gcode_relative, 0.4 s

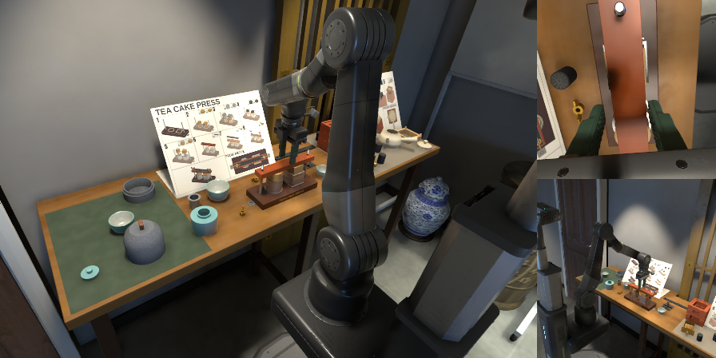R 470 -148 939, 0 0 -100, -100 -1 0, 44. Base. Camera -210 476 1472, 64 -52 -56, -59 -81 7

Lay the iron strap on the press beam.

G91 G1 X43.4 Y-56.5 Z16.4 A0.0 B0.0 C-1.6 S36.4
